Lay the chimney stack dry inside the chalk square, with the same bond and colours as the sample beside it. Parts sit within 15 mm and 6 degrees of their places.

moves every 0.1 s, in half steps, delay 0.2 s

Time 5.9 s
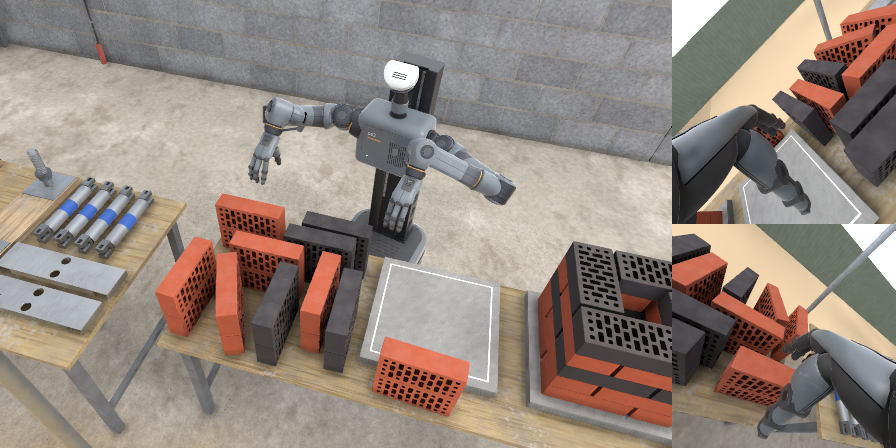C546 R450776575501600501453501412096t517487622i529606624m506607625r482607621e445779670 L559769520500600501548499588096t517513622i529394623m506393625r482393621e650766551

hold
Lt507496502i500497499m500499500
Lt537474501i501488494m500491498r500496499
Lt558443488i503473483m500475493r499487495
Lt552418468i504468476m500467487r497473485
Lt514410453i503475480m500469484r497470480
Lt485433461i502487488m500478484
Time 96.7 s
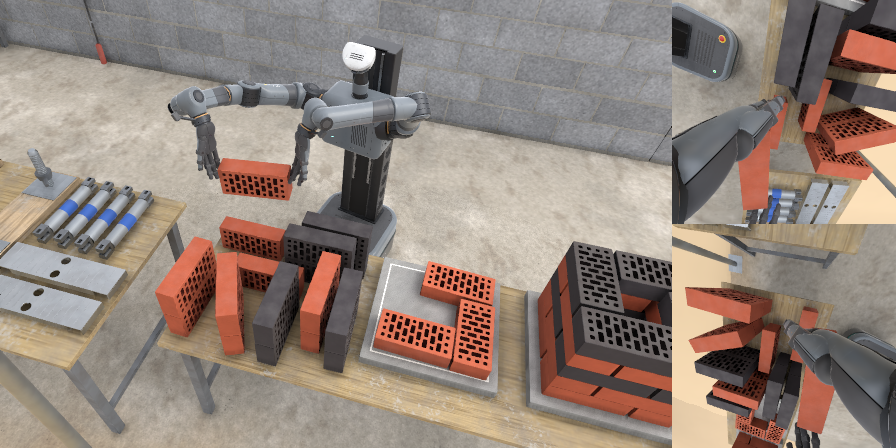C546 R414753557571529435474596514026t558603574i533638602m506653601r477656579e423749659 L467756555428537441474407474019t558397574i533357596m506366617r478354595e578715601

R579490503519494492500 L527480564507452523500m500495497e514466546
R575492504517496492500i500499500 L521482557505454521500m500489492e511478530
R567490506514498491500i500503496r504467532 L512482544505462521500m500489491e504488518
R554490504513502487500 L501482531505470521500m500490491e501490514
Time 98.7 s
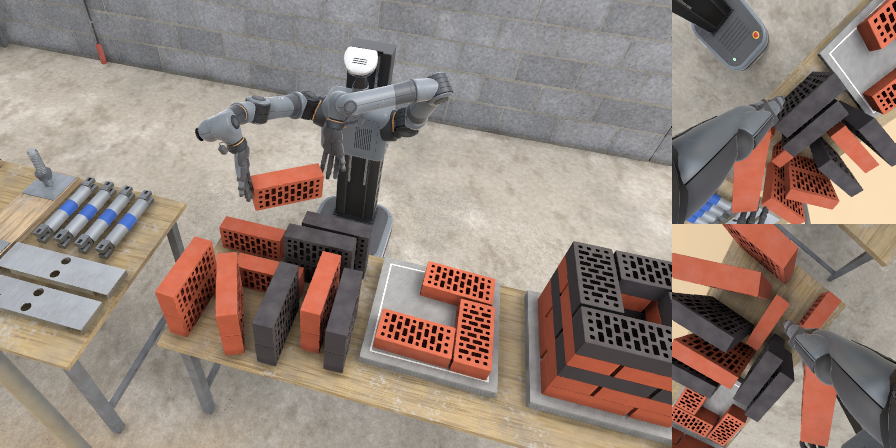C546 R459757529586545476456589511027t558603574i533640600m506653601r477651587e440746617 L508757554472540413492408461028t558397574i533357596m506347601r478354595e599708616

Ri500503496 L488480490 B517501564
B514501556
B511501544
B508501531
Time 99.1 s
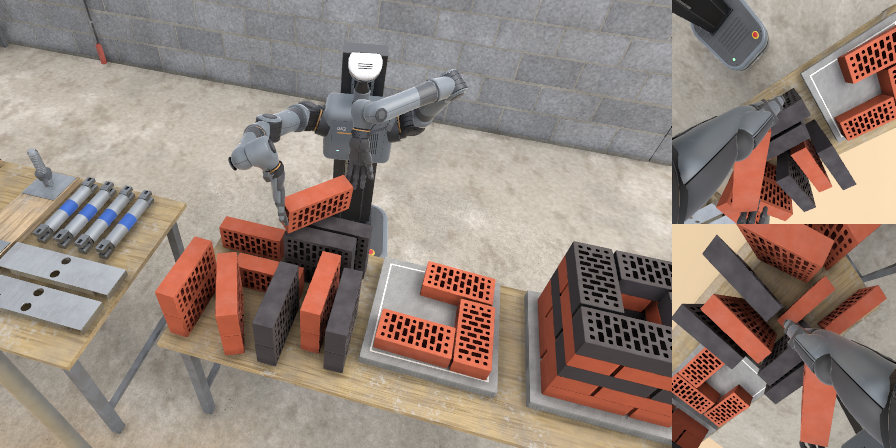C546 R492757508589545494455589502026t558603574i533638602m506653601r477651587e454746591 L535757543491540409500408460028t558397574i533357596m506347601r478354595e611708622

R521482520 L482478492 B505500516
R517482519i500499500 L479478490
R518482518i500503496
hold
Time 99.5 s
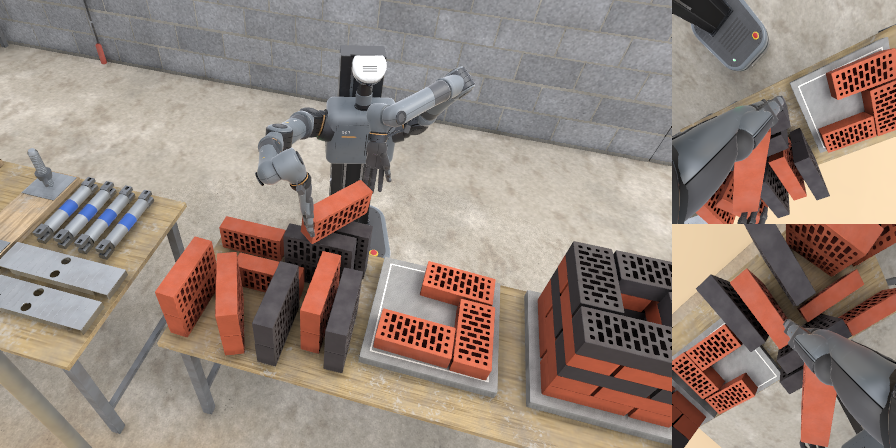C546 R506757502589545502455589498026t558603574i533639601m506653601r477651588e459746584 L545756541498540408503408460028t558397574i533357596m506347601r478354595e614708624

L489480488
hold
hold
Ri500499500 L487480489
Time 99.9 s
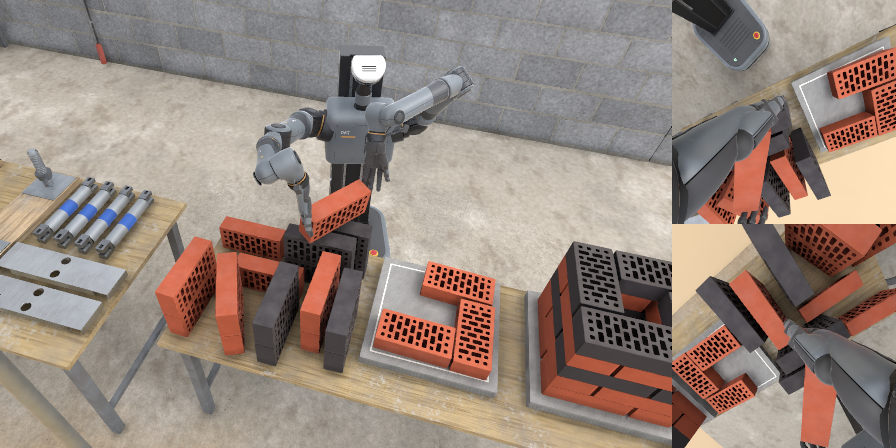C546 R505756503589545501455589498027t558603574i533640600m506653601r477651588e458746585 L545756541498540408503409460028t558397574i533357596m506347601r478354595e613708624

Ri500503496
hold
hold
hold
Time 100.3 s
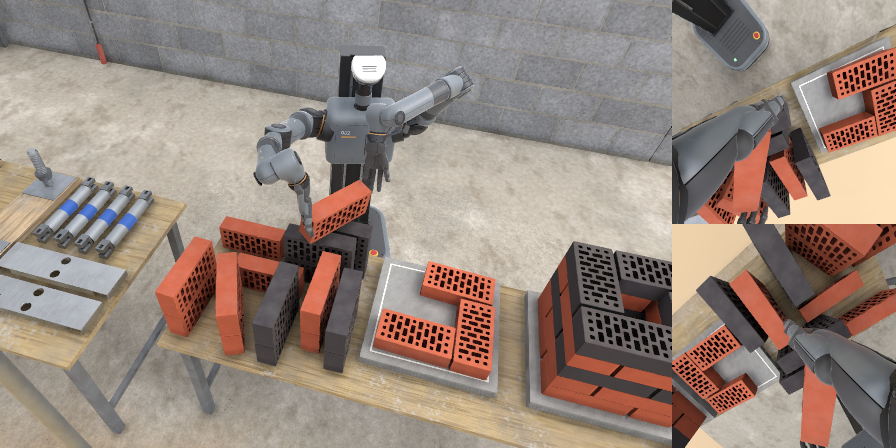C546 R505756503589545501455589498026t558603574i533639601m506653601r477651588e458746585 L545756541498540408503408460028t558397574i533357596m506347601r478354595e614708624

Ri500499500
hold
B501500502
Ri501505494 B503500512
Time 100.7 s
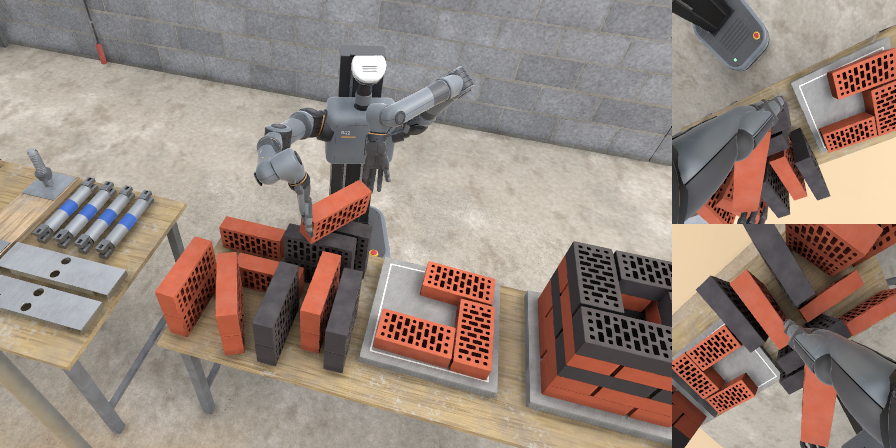C546 R505756503589545501455589498025t558603574i533638603m506653601r477651588e458746585 L545756541498540408503408460028t558397574i533357596m506347601r478354595e614708624

B507500526
B511500542
R536486514 L497482484 B514501555
B516501564
